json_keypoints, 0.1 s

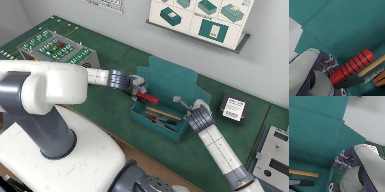R 506 -133 144, 8 40 -91, 99 -9 5, 32, tips 15 23 124, 21 70 125, 4 70 125, -13 70 122, -27 72 110. L 493 118 127, 2 0 -100, -100 -7 -2, 39, tips 15 -18 124, 21 -72 126, 4 -71 126, -13 -70 122, -28 -88 110. Base. Camera -25 -306 913, 51 39 -77, 55 -83 -5
{"right": {"points": [496.0, -180.5, 253.7, 480.5, -130.5, 142.7, 531.9, -135.1, 145.5], "thumb": [15.0, 23.2, 124.1], "index": [21.5, 69.8, 125.3], "middle": [4.3, 69.8, 125.3], "ring": [-12.7, 70.2, 121.6], "little": [-27.4, 72.1, 109.6]}, "left": {"points": [490.7, 117.8, 247.3, 463.7, 115.8, 126.8, 522.1, 119.7, 127.9], "thumb": [15.3, -17.9, 124.4], "index": [20.8, -71.8, 125.7], "middle": [3.9, -71.2, 125.7], "ring": [-12.8, -70.2, 121.8], "little": [-27.5, -88.0, 109.6]}, "base": [0.0, 0.0, 0.000]}

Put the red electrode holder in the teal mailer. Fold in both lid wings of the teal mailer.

{"right": {"points": [494.5, -242.0, 251.5, 482.7, -174.7, 149.4, 534.0, -183.3, 151.1], "thumb": [15.1, 23.2, 124.1], "index": [22.2, 70.5, 125.2], "middle": [4.2, 70.0, 125.7], "ring": [-12.6, 69.6, 121.2], "little": [-26.9, 72.6, 109.6]}, "left": {"points": [498.1, 65.9, 248.3, 478.5, 63.7, 128.0, 522.0, 68.1, 128.7], "thumb": [14.9, -46.2, 117.3], "index": [20.2, -56.2, 122.1], "middle": [3.8, -61.9, 123.3], "ring": [-12.4, -66.4, 121.3], "little": [-27.6, -89.2, 109.5]}, "base": [0.0, -0.1, 0.000]}
